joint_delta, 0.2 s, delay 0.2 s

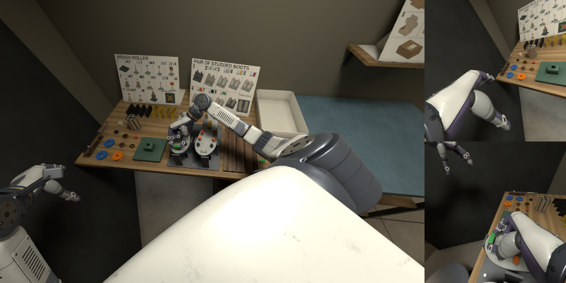R joints 23 34 -19 92 88 -80 -12, 489 -155 140, -43 48 -76, 72 69 3, 13, tips 16 28 124, 15 68 125, 7 45 63, -10 42 56, -22 42 51. L joints 19 18 -10 135 12 -102 28, 497 198 253, 18 -9 -98, -98 -8 -18, 96, tips 15 12 123, 21 -106 124, 4 -106 125, -13 -107 122, -28 -104 102. Torso joints 818. Base. Head -40 54. Camera 106 -46 672, 45 -37 -81, -64 -77 0

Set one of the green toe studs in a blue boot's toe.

R503500495498496498497487t501512497i501487496m500500500r500500500l500500500 B500500500
